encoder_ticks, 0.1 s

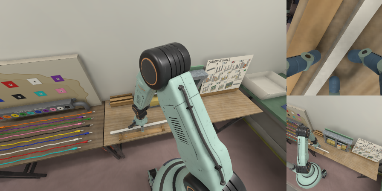R joints -21 39 124 -9 13 29, 361 145 23, 0 0 -100, 100 1 0, 46, tips 0 -31 147, 27 16 147, -27 16 147. Torso joints 311. Base. Head -12 50. Camera 45 194 759, 63 -13 -77, -21 -98 0
1809,2490,3455,1947,2193,2376,46,0,-31,147,27,16,147,-27,16,147,311,0,0,2048,1912,2618

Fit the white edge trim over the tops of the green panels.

1809,2499,3453,1941,2185,2381,36,0,-26,147,22,13,147,-22,13,147,311,0,0,2048,1913,2618
